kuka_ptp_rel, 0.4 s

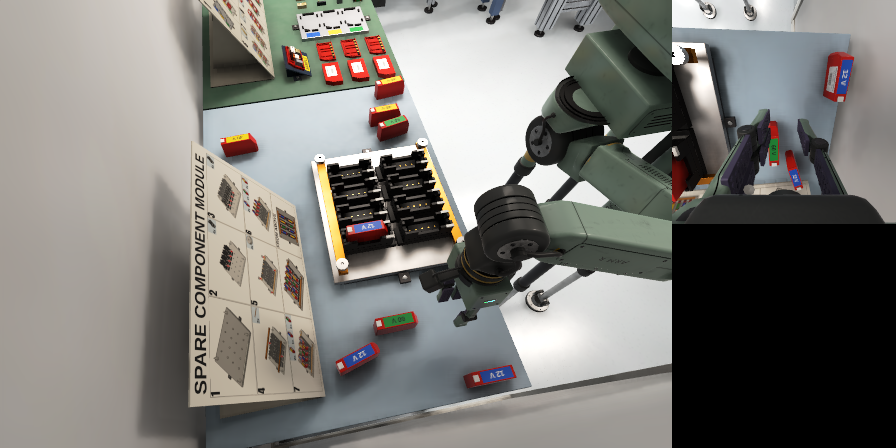R joints -94 109 70 101 72 106 -12, 579 312 987, 1 10 -100, 0 100 10, 35. Torso joints 577. Base. Camera 805 451 1596, -8 -48 -87, -98 19 -2

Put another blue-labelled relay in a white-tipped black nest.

PTP_REL {A1 -8.68, A2 -0.72, A3 3.33, A4 -2.33, A5 4.71, A6 -3.32, A7 12.73}
